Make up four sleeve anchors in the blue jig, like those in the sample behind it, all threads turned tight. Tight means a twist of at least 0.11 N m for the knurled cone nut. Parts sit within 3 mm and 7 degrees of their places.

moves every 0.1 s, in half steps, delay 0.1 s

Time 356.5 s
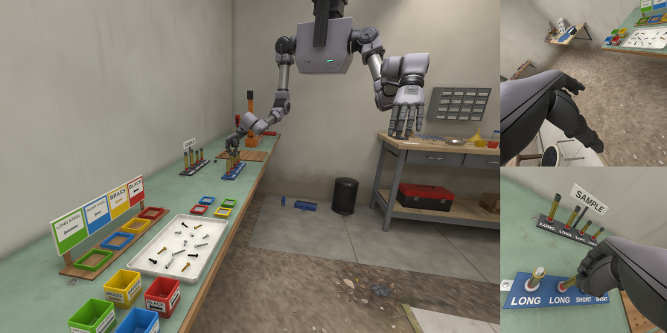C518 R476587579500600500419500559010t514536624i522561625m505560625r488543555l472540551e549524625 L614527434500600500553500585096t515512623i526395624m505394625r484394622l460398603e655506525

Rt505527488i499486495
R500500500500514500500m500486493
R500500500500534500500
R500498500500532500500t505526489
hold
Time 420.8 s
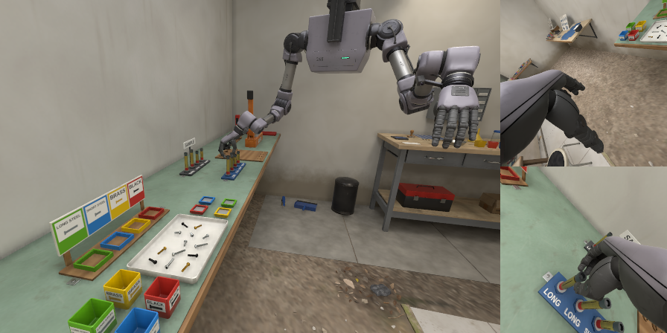C518 R472586560501600501401501486023t515528624i522566625m505566625r489541562l473538557e549522621 L624527402500600500553500585096t515512623i526395624m505394625r484394622l460398603e664506493

R499498502496394499500l500499502
R497498501498396499500
R497498501498400499500
R497500501499402497500
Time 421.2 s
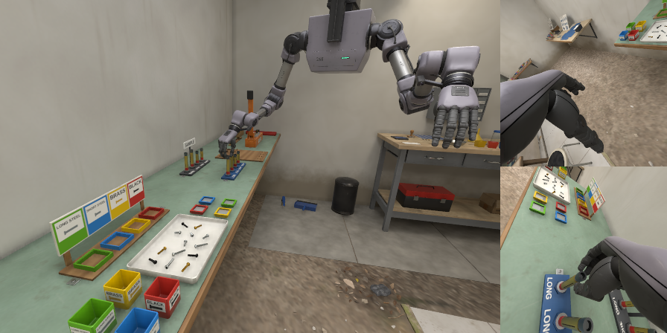C518 R472586561499600501441501419024t515527624i522566625m505566625r489540565l473537559e539515638 L624527402500600500553500585096t515512623i526395624m505394625r484394622l460398603e664506493

R498500499499404496500
R498498499499402496500
R498496499499398496500
R499496497499396496500
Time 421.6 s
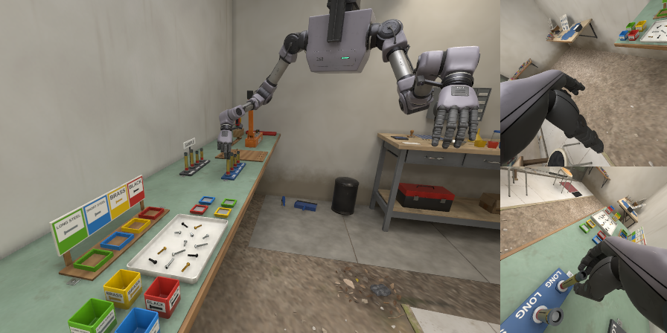C518 R471586561499600502509502400024t515527624i522566625m505566625r489540565l473537559e522508639 L624527402500600500553500585096t515512623i526395624m505394625r484394622l460398603e664506493

R499496496498390495500
R499496496499388496500
R499496497501386496500
R501498496501388496500
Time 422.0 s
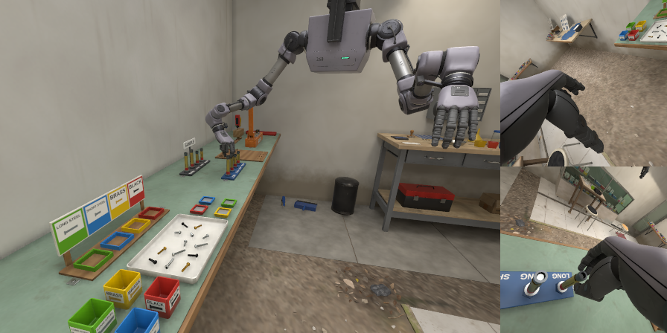C518 R471586561499600500579501439024t515527624i522566625m505566625r489540565l473537559e511508620 L624527402500600500553500585096t515512623i526395624m505394625r484394622l460398603e664506493

R501496496501402496500
R503496497503442497500
hold
hold
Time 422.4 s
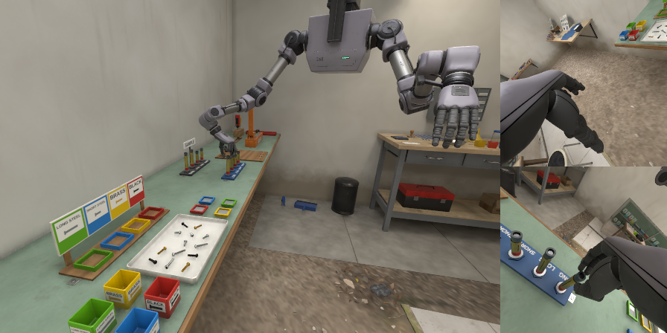C518 R471585560500600499599500490024t515527624i522566625m505566625r489540566l473537559e509508598 L624527402500600500553500585096t515512623i526395624m505394625r484394622l460398603e664506493

R500498500500500500500
hold
hold
hold
hold
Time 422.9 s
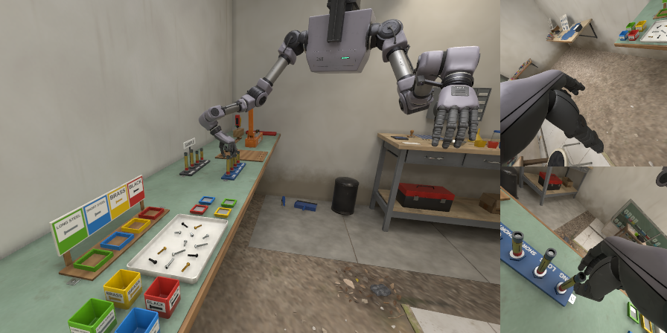C518 R471585561500600500600500491024t515527624i522566625m505566625r489540566l473537559e509508597 L624527402500600500553500585096t515512623i526395624m505394625r484394622l460398603e664506493

Rt500503500i500496500m500496500
Rt500504500i500495500m500495500
hold
Rt500503500i500496500m500497500
Rt500503500m500498500
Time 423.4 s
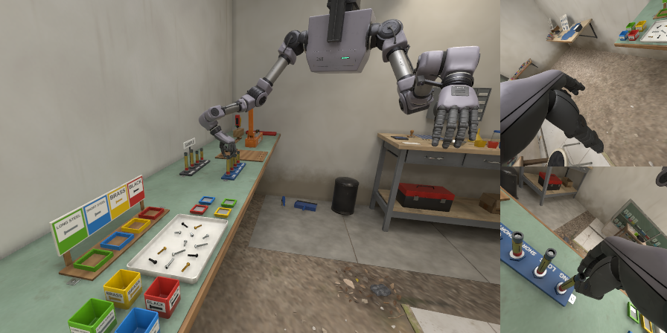C518 R471585561500600500600500491015t515531624i522562625m505561625r489540566l473537559e509508597 L624527402500600500553500585096t515512623i526395624m505394625r484394622l460398603e664506493

Rt500501500i500499500
Rt501508497i500495498m500496498l500500499
Rt502520493i499490496m500491496r500500497l500500498
R498502499500504500500t503525490i499487495m500489494l500500497
R498500495500510500500m500490495r500500497
R498500495500526500500t503523491i499487495r500500497l500500498
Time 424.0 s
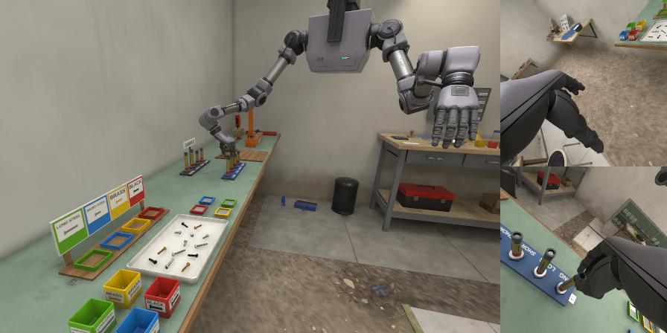C518 R471586560500600500599500489010t515534623i522560625m505559624r489540563l473537557e509508597 L624527402500600500553500585096t515512623i526395624m505394625r484394622l460398603e664506493

R498500499500544500500t502521492l500500498
R499502504502572501500t503520493i499488496m500491496r500500497l500500498
R499502504499598502500t503519493i499489496r500501497l500500498
R500502506499612502500t503517494i499490497m500492497l500501498
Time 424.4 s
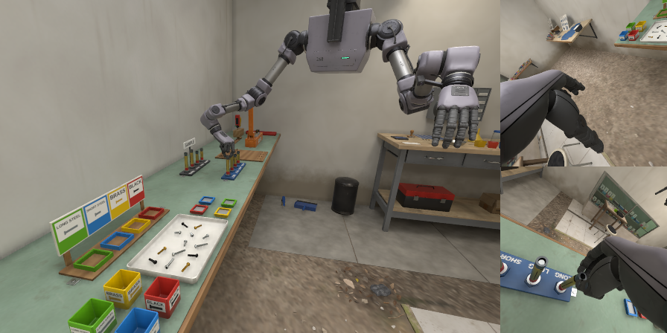C518 R470586560500600501586501450010t514534623i522559625m505559624r489540559l473537554e509509607 L624527402500600500553500585096t515512623i526395624m505394625r484394622l460398603e664506493

R502502507500616500500t503516495i499491497m500493497r500501498l500501498
R501502503498614499500t503515495i499492497r500501498l500501498
R503502503497608501500t503514495m500494497
R503502503497606501500t503514496i499493498m500494498r500501499l500501499
